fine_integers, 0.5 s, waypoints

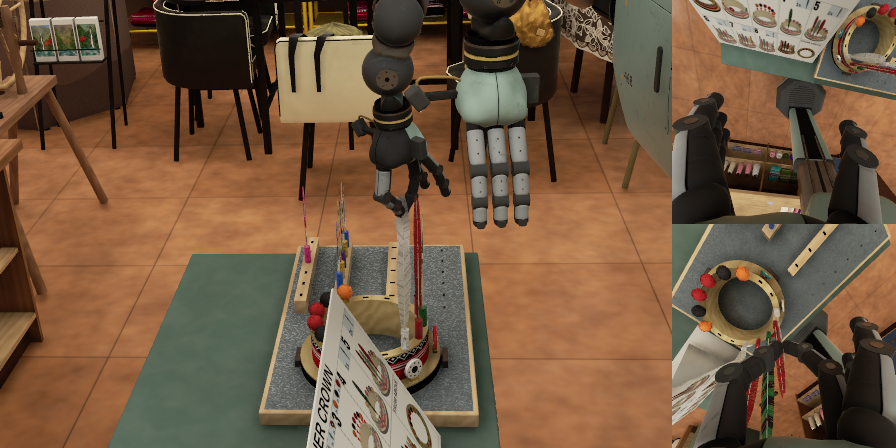R 450 -150 1062, -9 -7 -99, -75 -66 11, 0, tips 0 -9 143, 23 79 145, 0 5 146, -23 78 145. L 387 215 1258, 0 0 -100, 0 -100 0, 126, tips 0 76 145, 23 -74 147, 0 -74 147, -23 -74 147. Base. Camera 589 1218 1727, -2 -89 -45, -100 5 -5
45022,-15011,106166,27696,-12512,-744,0,0,-893,14338,2303,7909,14499,0,470,14555,-2303,7822,14501,38671,21474,125804,31408,19,-26,12610,0,7573,14486,2303,-7403,14656,0,-7404,14656,-2303,-7404,14655,0,0,0

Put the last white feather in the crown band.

45103,-15025,104663,27694,-12510,-753,0,0,1254,13054,2303,7899,14506,0,-2981,12115,-2303,7785,14518,38693,21474,125798,31413,20,-34,12610,0,7573,14486,2303,-7403,14656,0,-7404,14655,-2303,-7404,14655,-3,-9,-1
